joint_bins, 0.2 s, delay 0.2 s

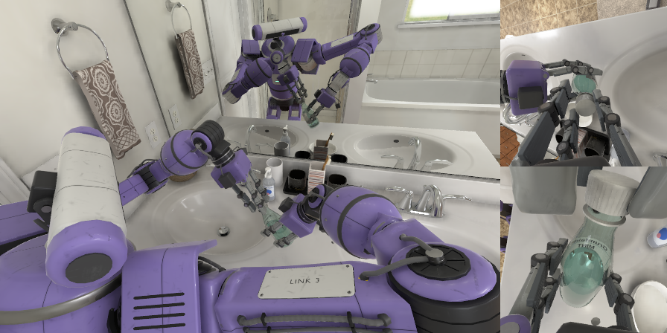R joints 70 117 -62 126 -44 40 108, 444 -264 104, 17 56 -81, 98 -20 7, 61. L joints 98 23 -38 110 -100 98 105, 434 -208 218, -3 -49 -87, -14 87 -48, 31. Torso joints 423. Camera -49 -397 748, 74 30 -60, 31 -95 -9

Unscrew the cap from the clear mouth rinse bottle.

128 128 128 128 128 128 128 98 129 128 128 127 128 129 131 0 128
